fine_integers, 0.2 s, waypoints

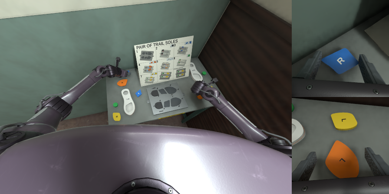R 496 -409 912, 34 -59 -73, -87 -49 0, 87. L 681 192 888, 64 -28 -72, -40 -92 0, 67. Base. Camera 119 2 1533, 45 2 -89, 4 -100 0
49565,-40867,91170,22646,-13211,8935,8737,68144,19198,88797,27231,-5750,10983,6663,0,0,0

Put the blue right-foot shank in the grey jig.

49558,-40847,91180,22650,-13215,8935,8737,67520,20323,90806,27219,-5739,10994,6245,-4,-16,0
